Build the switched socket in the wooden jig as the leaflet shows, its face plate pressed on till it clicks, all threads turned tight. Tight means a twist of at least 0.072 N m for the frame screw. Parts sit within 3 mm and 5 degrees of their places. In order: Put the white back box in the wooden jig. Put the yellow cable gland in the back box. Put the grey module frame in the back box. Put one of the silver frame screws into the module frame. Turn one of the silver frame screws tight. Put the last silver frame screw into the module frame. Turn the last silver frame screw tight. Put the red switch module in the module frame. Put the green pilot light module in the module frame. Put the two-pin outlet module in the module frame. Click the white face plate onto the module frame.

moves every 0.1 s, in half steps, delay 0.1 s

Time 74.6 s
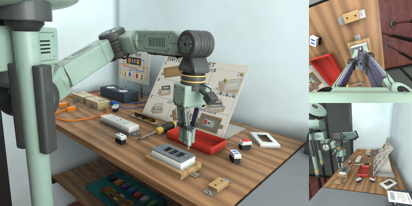C516 R522570422501600500424501435008e461514489

R445502557500412502500e424500535
R443506560500414502500e415490529
R443514558501420502500e422516533
R460528540500444500500e451534525
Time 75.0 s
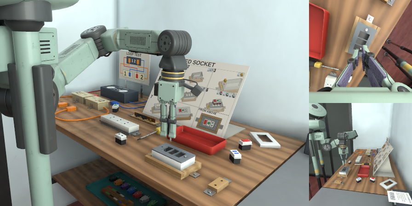C516 R511571433500600500470500405008e448514495

R478538522500466500500
R492526508
hold
hold
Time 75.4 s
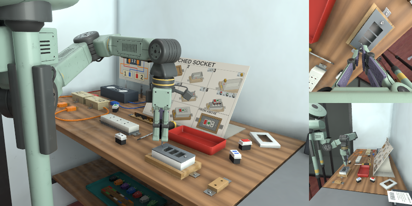C516 R507577437500600500491500400008e440519499

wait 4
R500502500
R502504500
R504506499501498502500
R502506499
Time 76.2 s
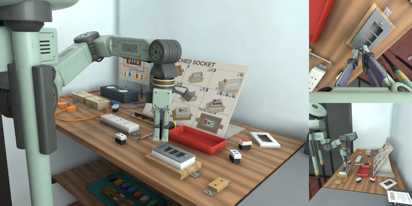C516 R507577437500600500491500400008e441519499

R500506500500500500500
R500508502
R500510500
R500512500
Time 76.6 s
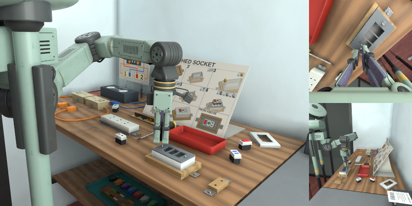C516 R507579437500600500491500400008e441520499

R498512500
R500512500
R500510500
R500506500
